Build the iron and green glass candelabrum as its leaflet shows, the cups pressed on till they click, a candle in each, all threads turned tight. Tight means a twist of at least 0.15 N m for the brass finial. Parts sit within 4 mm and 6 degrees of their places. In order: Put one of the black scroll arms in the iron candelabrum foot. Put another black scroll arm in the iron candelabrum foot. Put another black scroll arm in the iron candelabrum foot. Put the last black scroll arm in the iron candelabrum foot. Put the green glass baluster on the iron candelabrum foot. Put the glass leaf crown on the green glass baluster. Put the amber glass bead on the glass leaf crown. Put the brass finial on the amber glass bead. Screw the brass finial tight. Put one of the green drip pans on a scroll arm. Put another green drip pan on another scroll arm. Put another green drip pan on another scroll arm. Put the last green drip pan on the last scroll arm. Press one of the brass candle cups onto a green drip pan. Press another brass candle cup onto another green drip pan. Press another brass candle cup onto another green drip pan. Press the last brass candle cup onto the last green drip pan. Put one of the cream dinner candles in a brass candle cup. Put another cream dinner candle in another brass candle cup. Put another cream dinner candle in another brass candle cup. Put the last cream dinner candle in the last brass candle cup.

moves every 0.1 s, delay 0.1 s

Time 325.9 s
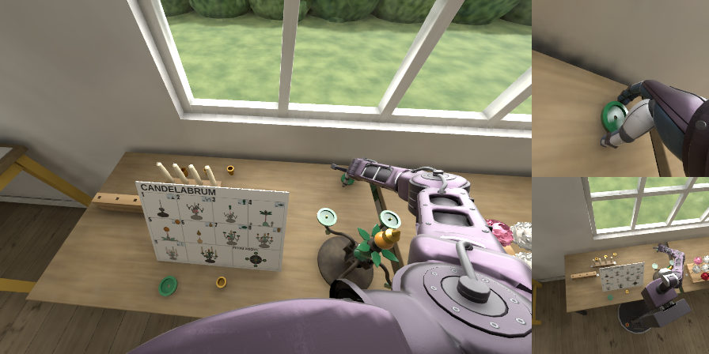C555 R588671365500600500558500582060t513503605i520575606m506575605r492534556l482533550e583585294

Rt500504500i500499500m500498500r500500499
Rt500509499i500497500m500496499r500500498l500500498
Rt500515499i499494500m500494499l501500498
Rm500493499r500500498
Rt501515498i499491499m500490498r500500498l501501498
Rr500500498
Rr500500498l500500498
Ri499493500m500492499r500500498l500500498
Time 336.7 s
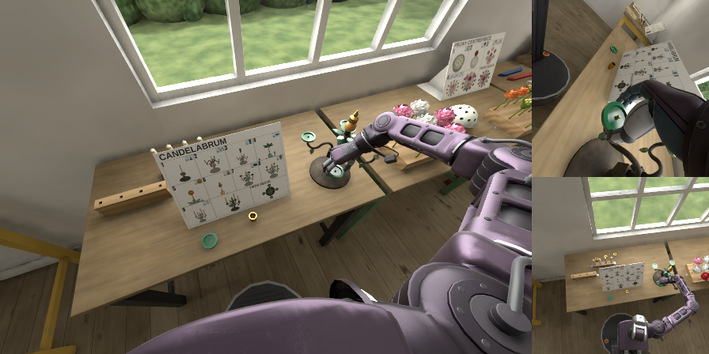C555 R558630345500600506401501486049t512508604i520569605m505570605r491536547l482535542e596563289

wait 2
Rt501511499i500496500m499494499
Rt500505500i500498500m500497500
Rt500499500i500501500m500501500
Rt500497500i500503500m501503500
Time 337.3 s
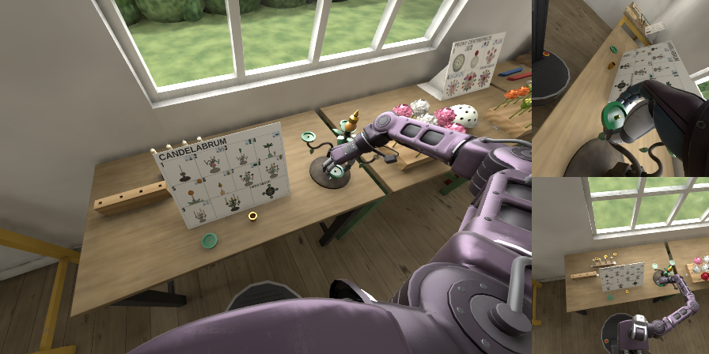C555 R558630345500600505401501486050t513507604i520569605m505570605r491536547l482535542e596563289

Rt500496500i500505500m500505500
Rt500492500i500509500m500508500r500500501l500499501
Rt500494500i500507500m500506500r500498505l500498504
Rt500497500i500504500r500499503l500499503
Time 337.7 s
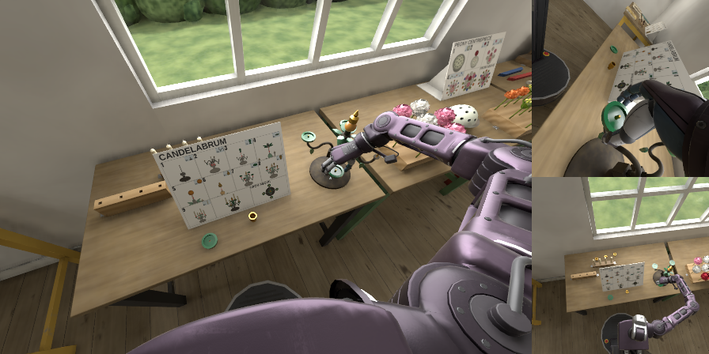C555 R558630345500600505401501486063t513501605i520577605m505577605r491536548l481535543e596563289

Rr500499505l501499505
R499494499r500499504
R500485499l501499503
R500480499r500499502
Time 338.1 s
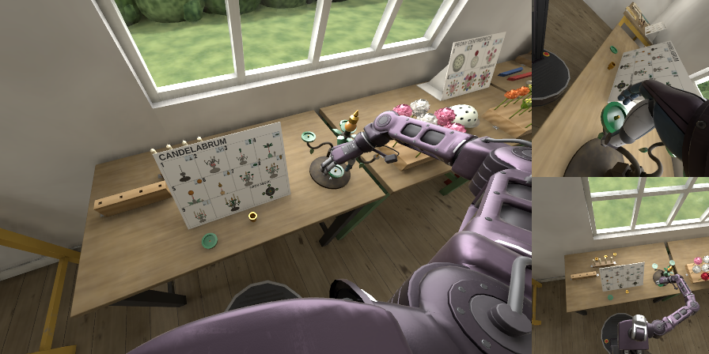C555 R558629345500600505401501486066t513500604i520579605m505579605r491534554l482533548e597562289

R499480499l500500501
R499487499l500500501
hold
hold
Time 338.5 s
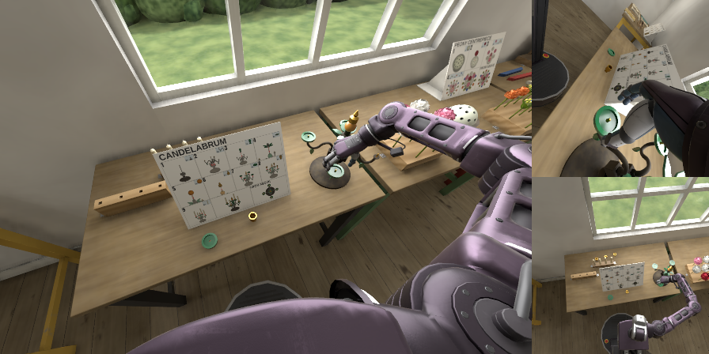C555 R558623345500600506401501486066t513500604i520579605m505579605r491533555l482533550e598560288

hold
R493493497t500497500i500503500m500503500
R485488493
R470489487
R456495480
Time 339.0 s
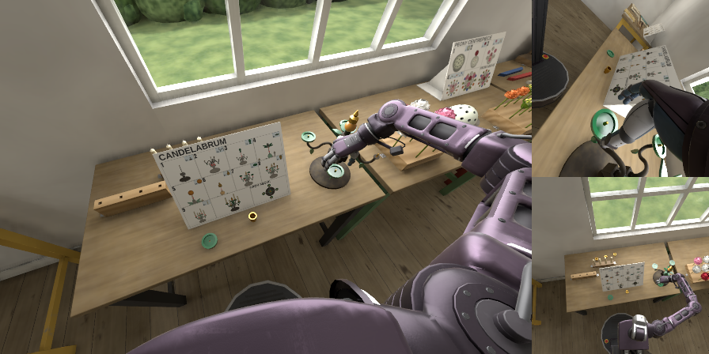C555 R556621344500600506401501486071t513498604i520581605m506581605r491533555l482533550e598559287

R444503476
R440509474499501500500e492503510
R438513473e487502516
R438515473
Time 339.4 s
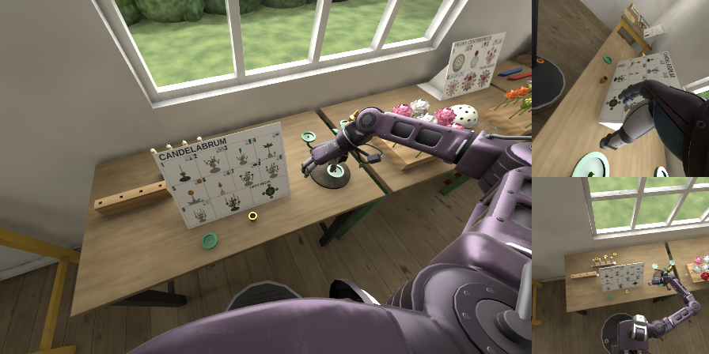C555 R540621337501600506401502486072t513497604i520582605m506581605r491533555l482533550e597560289

R438518472499500501500
R439519473499501501500
R439521473
R439521473499501500500
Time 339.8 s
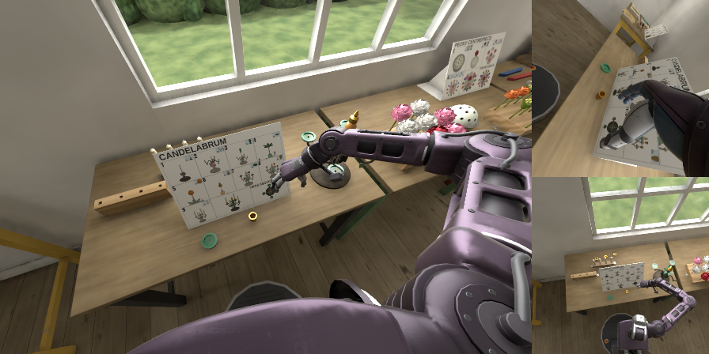C555 R514628326501600504401501487072t513497604i520582605m506581605r491533555l482533550e589562297

R439522473e458518526
R440523474499501501500e455520523
R441524474
R441524474499501501500
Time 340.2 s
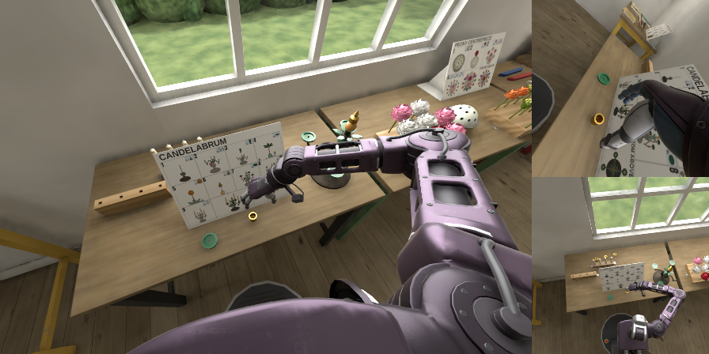C555 R491636317501600502401501488072t513497604i520582605m506581605r491533555l482533550e574569308

R440525474
R442525475500501500500
R445525476500501500500
R451524478
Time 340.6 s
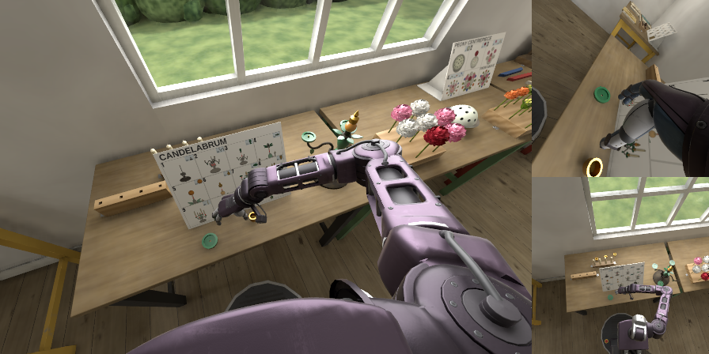C555 R469646307500600501401500489072t513497604i520582605m506581605r491533555l482533550e554581311

R459522482500501500500
R467519486
R477515490
R485511493
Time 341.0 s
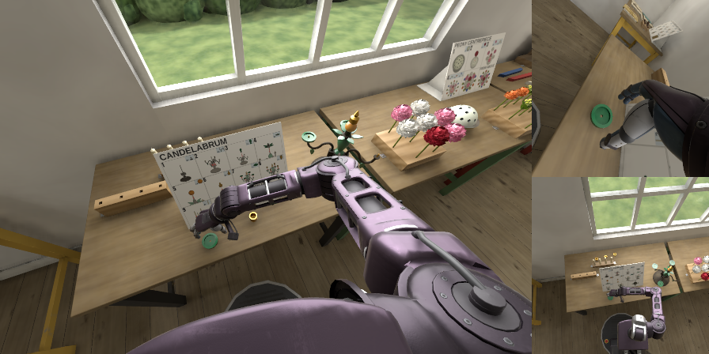C555 R452655300500600500401500490072t513497604i520582605m506581605r491533555l482533550e538591309

R493506497
hold
hold
hold
